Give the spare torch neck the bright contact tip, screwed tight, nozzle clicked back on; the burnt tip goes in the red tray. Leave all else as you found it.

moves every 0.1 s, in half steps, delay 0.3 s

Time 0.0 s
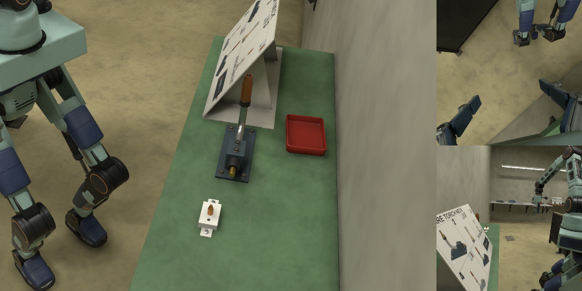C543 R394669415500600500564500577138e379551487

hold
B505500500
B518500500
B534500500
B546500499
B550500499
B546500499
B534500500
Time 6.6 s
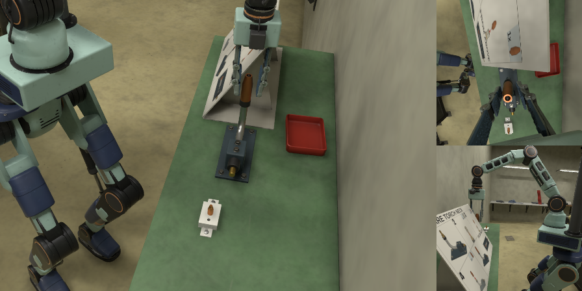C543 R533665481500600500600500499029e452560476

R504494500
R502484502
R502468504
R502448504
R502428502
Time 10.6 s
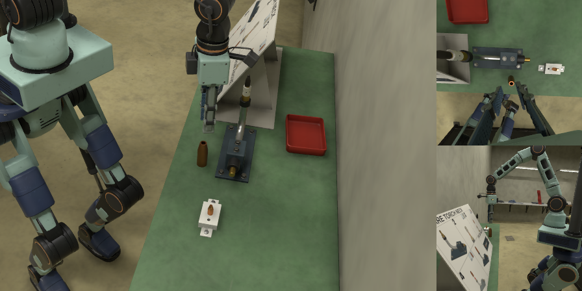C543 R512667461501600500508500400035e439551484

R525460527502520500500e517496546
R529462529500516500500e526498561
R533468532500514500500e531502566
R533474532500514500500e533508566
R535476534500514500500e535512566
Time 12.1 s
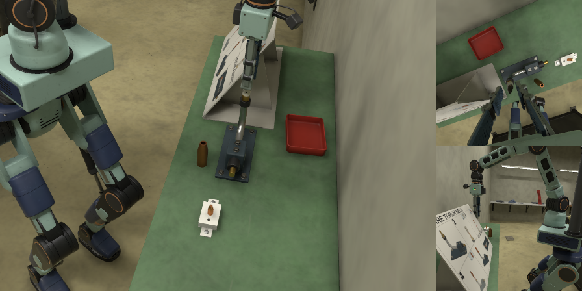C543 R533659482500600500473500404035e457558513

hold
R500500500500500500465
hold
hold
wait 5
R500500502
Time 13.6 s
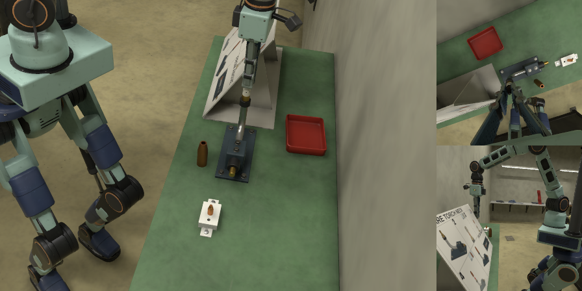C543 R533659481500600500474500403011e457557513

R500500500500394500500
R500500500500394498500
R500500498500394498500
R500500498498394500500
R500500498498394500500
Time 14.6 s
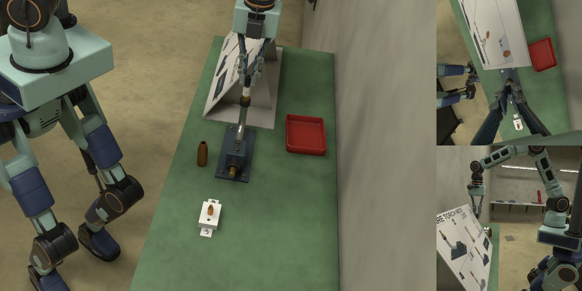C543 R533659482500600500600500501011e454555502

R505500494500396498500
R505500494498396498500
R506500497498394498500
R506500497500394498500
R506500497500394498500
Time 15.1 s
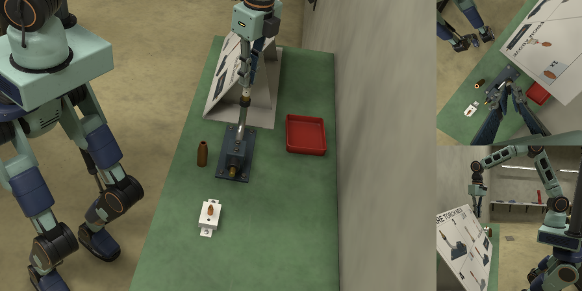C543 R533659482499600500553500585011e453555497

R506500497498394498500
R506500497500394498500
R506500499500394498500
R506500499500396498500
R504500498500394498500
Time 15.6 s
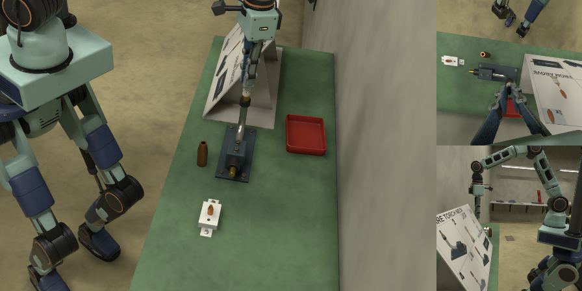C543 R533659481499600500457500590011e452556491

R504500498500394498500
R504498500500394498500
R502498500500394498500
R502496500500394498500
R502496500500394500500
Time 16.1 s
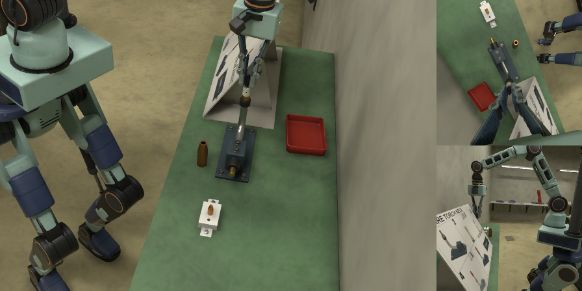C543 R533659481499600500401499514011e451557486

R500496498500394500500
R500494498500394498500
R498494498500394500500
R498492498500408500500e497504486
R498492496500446500500
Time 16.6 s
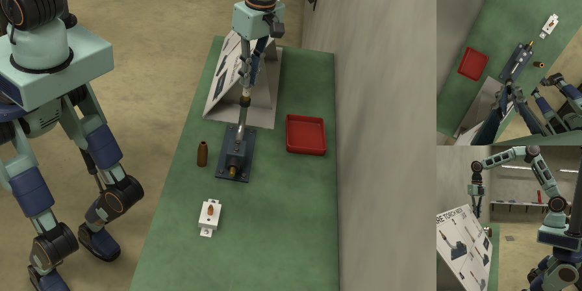C543 R533659481500600500435500424011e450558480

hold
hold
R498492496498502500515
R498492496498502500510
hold
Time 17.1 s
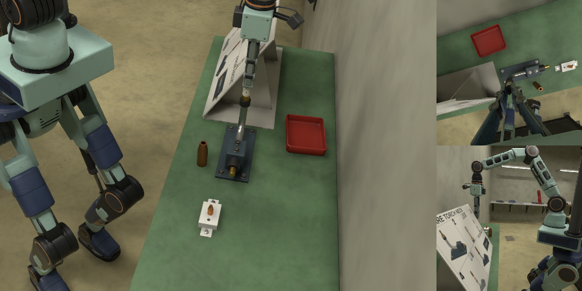C543 R533659481500600500484500401011e450559477

hold
hold
R498502502500532500500
R498502500502574500500
R500500500502598500500
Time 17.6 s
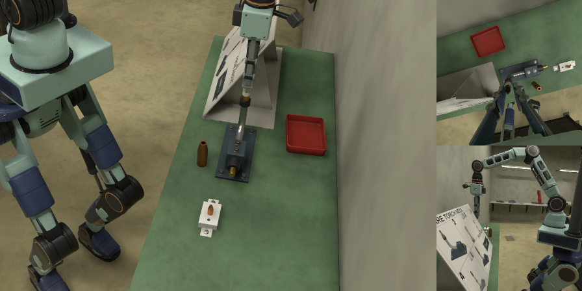C543 R533657481500600500483500401022e450558478

R502500500500606500500
R500500500500606500500
R500500500500606500500
R500500500500604500500
R500500500500606500500
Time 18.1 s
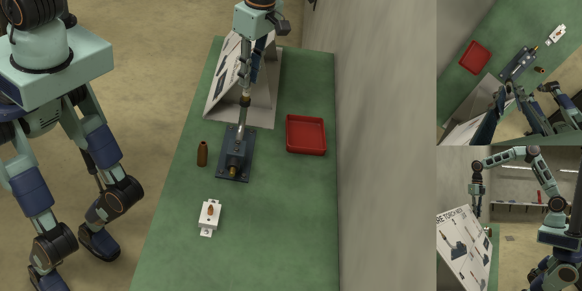C543 R533658481500600500414500449022e451557483

R500500500500606500500
R500500500500606500500
R500500502500606500500
R500502500500606500500
R500502500500604500500
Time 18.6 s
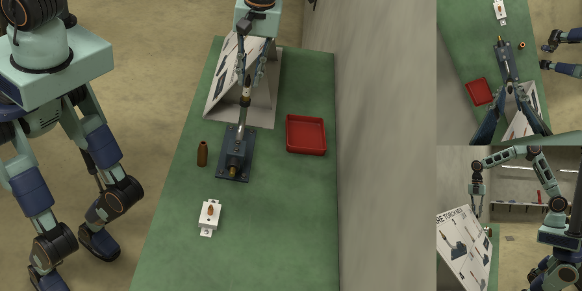C543 R533658481500600500406500535021e451556489

R500500500502604500500
R500500500502604500500
R500500500500606500500
R500500500500606500500
R500500500500606500500
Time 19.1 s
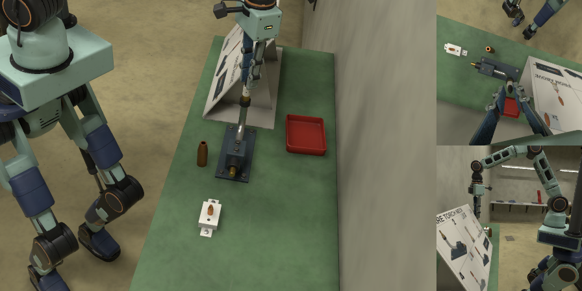C543 R533658481500600500479500598022e452555494

R500500500500606500500
R500500500500606500500
R500500502502604500500
R500502500502606500500
R500502500500606500500
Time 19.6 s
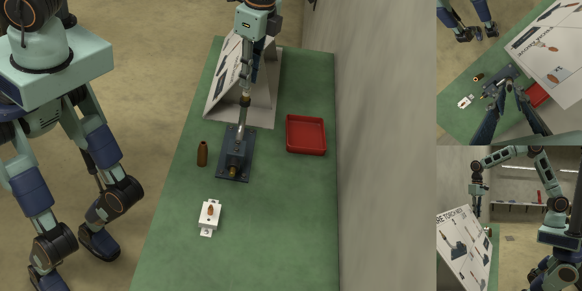C543 R533658481500600500571500571022e453555498

R500500500500606500500
R500500500500606500500
R500500500500606500500
R500502500500606500500
R500502500500606500500
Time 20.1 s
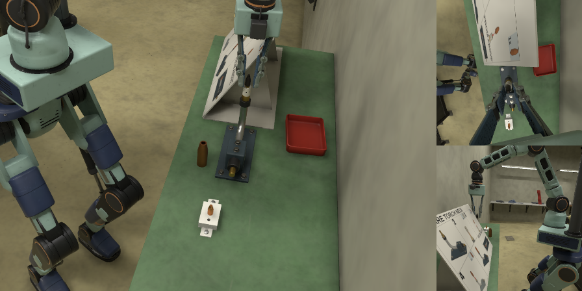C543 R533658481500600500598500478021e454556503

R500502500500606500500e507504527
R500500500502604500500
R500500502502606500500
R500500500500604500500
R500500500500574500500
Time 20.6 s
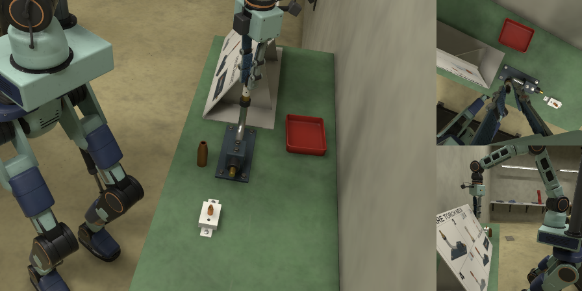C543 R533659481500600500535500406022e456557509

R500500500500530500500
hold
hold
R500500500500498500479
hold
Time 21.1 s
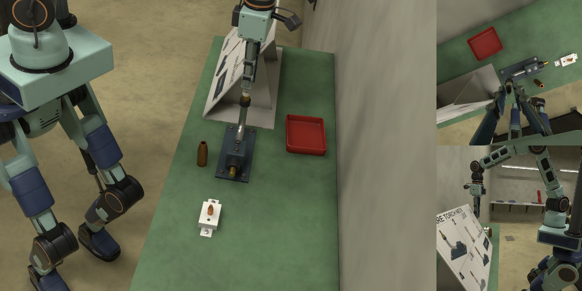C543 R533658481500600500472500404022e457557512

hold
hold
hold
hold
R500500498498488500500
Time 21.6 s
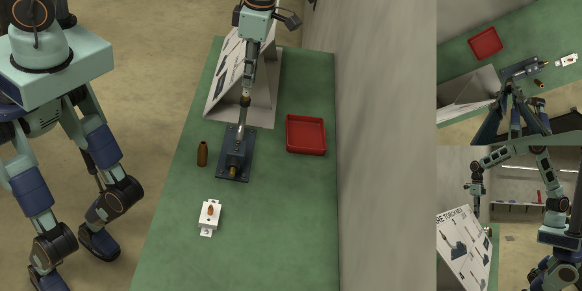C543 R533659481500600500473500404012e457557512

R500500498498448500500
R500500498500410500500
R500500496500396500500
R500500496498396500500
R500500496498394500500
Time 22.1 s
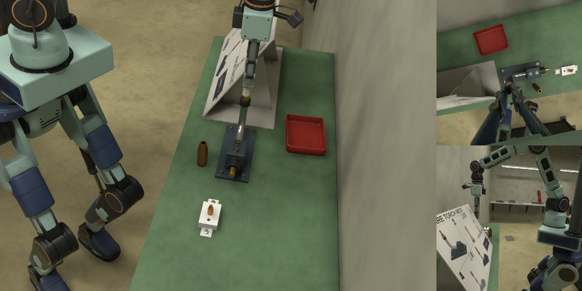C543 R533659481500600500509500400011e456557510

R500500496498394500500
R501500494498392498500
R501500494498392498500
R503500494498392500500
R503500494498392500500
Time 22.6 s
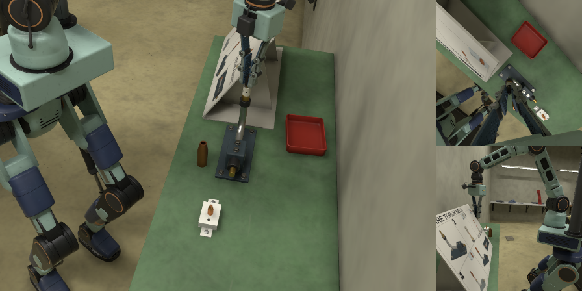C543 R533659482500600500588500453011e455556505

R503500494498394498500
R505500494498394498500
R505500494498394498500
R505500494498394498500
R507500495498394498500
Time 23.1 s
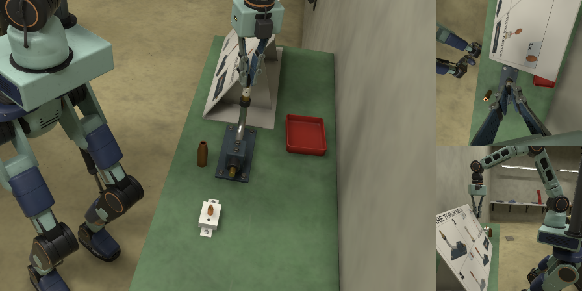C543 R533659482499600500587500549011e454555499

R507500495500394498500
R507500495500392498500
R506500497498392498500
R508500497498394498500
R508500497500394498500
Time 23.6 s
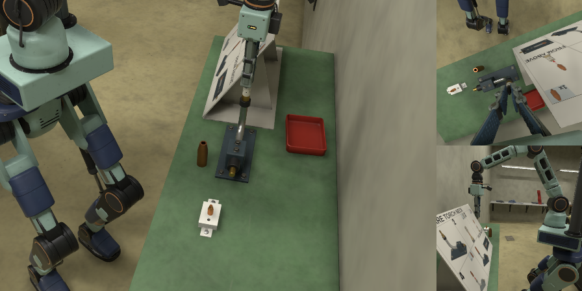C543 R533659481499600501506499600011e453555494

R508500499500392498500
R508500499498392498500
R508500499500392498500
R506500499500392498500
R506498501500394498500
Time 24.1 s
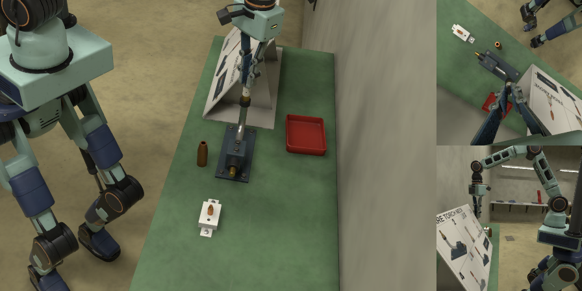C543 R533658481499600500420499560011e452556489

R506498501500394498500
R506496501500392498500
R504496500500392498500
R504496500500394498500
R504494500500394498500
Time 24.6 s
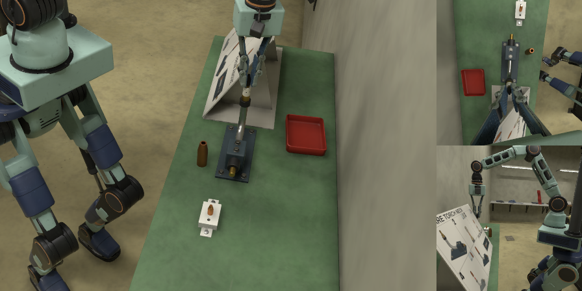C543 R533658481499600500407499464011e451557483

R504494500500394500500e498504482
R504492498500406500500
R502492498500446498500
R502492498500482498500
hold
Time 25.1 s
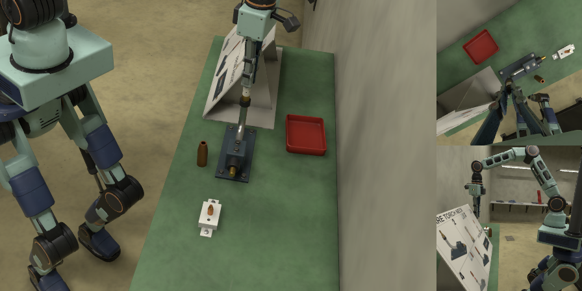C543 R533658481499600500476499403011e451559478

hold
R502492498500502498514
R502492498500502498510
hold
hold
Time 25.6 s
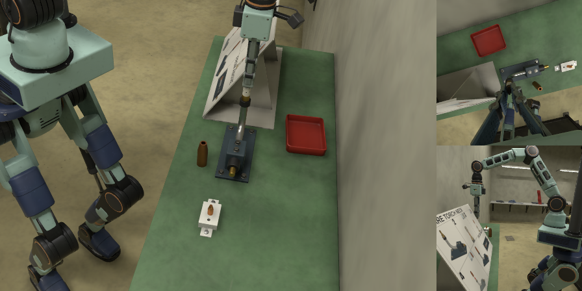C543 R533658481500600500483500401011e450559477

R500502500500512500500
R500502500500552500500
R500500502500588500500
R500500502500604500500
R500500500500606500500
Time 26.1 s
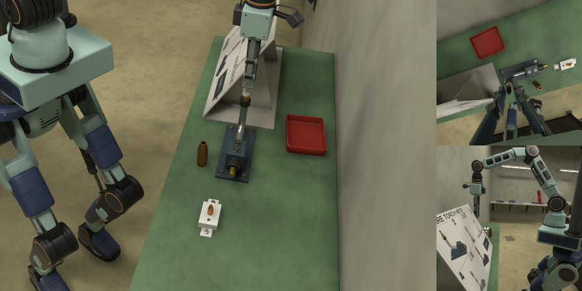C543 R534658481500600500466500406022e450558478

R500500500502606500500
R500500500502604500500
R500500500500606500500
R500500500500606500500
R500500500500606500500
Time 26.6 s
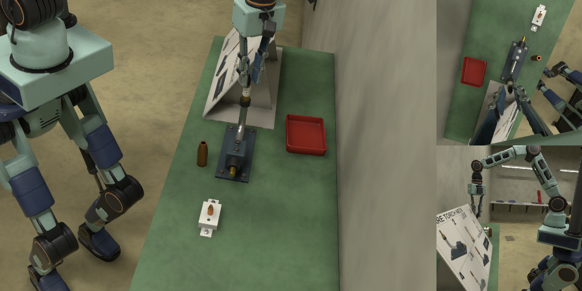C543 R534658481500600500403500476022e451556484

R500500498500604500500
R500500500500606500500
R500500502502606500500
R500502500502604500500
R500502500500604500500
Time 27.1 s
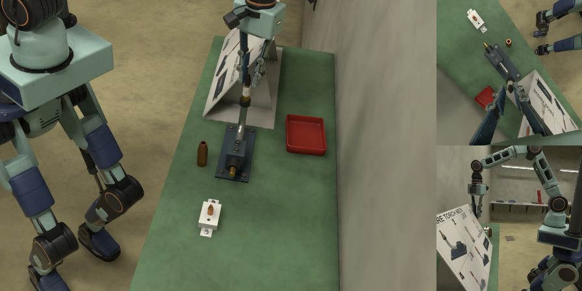C543 R534658481500600500428500569022e452555490

R498500500500606500500
R498500500500606500500
R500500500502608500500
R500500500502606500500
R500500500500606500500
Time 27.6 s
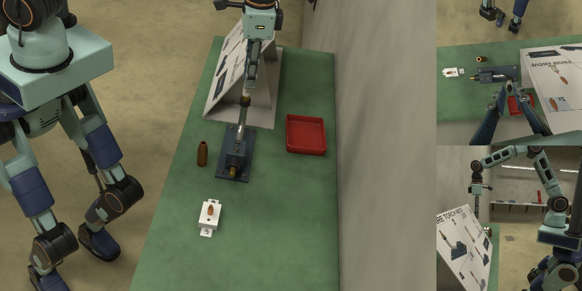C543 R533658481500600500518500598022e452555495

R500500500500606500500
R500500500500604500500
R500502500502606500500
R500502500502604500500
R500500500500606500500
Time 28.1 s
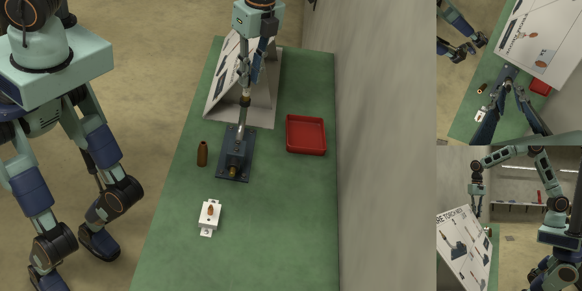C543 R533658481500600500593500537021e453555500

R500500500500606500500
R498500500500606500500
R498502500502606500500e507506525
R500502500502606500500
R500502500500606500500
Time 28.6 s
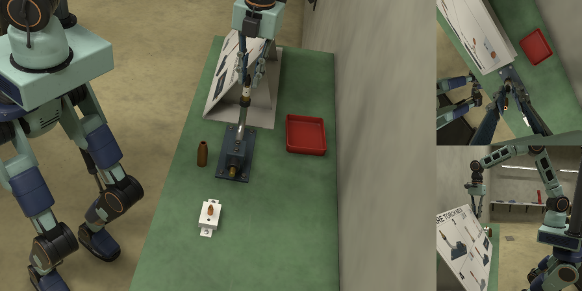C543 R533658481500600500582500442021e455555505

R500500500500604502500
R500500500500606500500
R500500500500592500500
R500500500500552500500
R500500500500516500500
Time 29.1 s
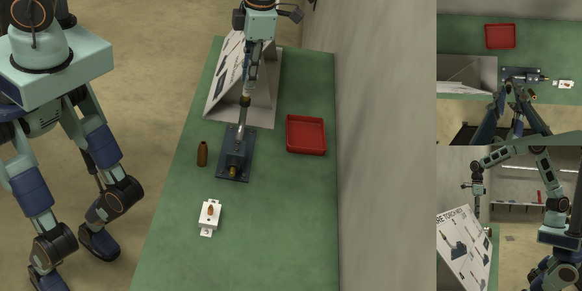C543 R533658481500600500496500400022e456557511

hold
hold
R500500500500498500479
hold
hold
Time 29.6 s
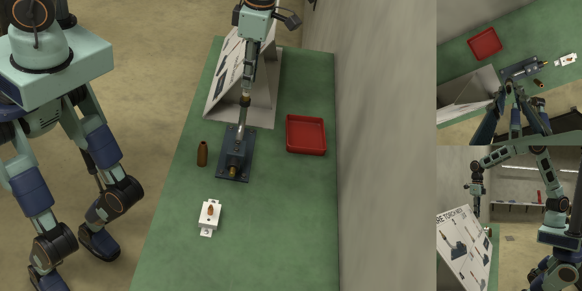C543 R533658481500600500472500404022e457557512

hold
hold
hold
R500500498500488500500
R500500498500448500500
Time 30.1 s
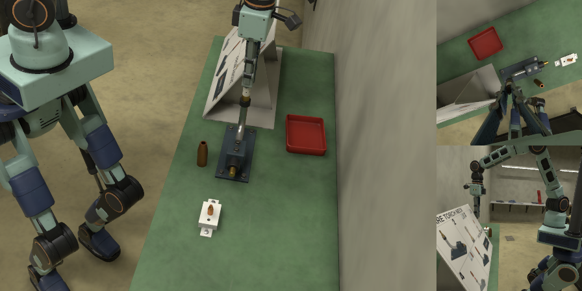C543 R533658481500600500473500404011e457557512

R500500498498410500500
R500500498498396500500
R500500496498392500500
R500500496500394500500
R500500496498394500500
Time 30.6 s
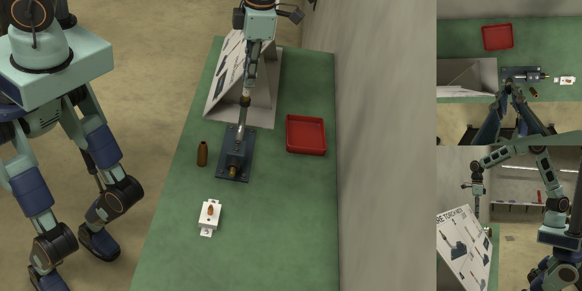C543 R533658481500600500528500404011e456557509

R500500496498392498500
R501500494498392498500
R503500494498394500500
R503500494498394500500
R503500494498394498500
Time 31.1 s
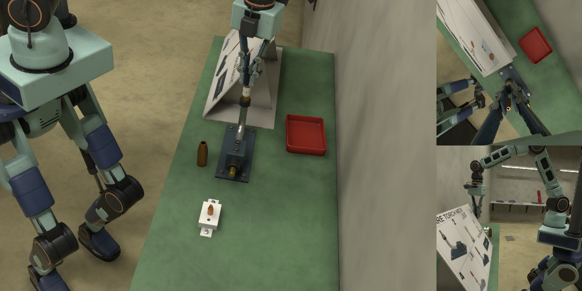C543 R533658482500600500596500471011e454556504

R505500494498394498500
R505500494498394500500
R505500494498392498500
R507500495500394498500
R507500495498392498500
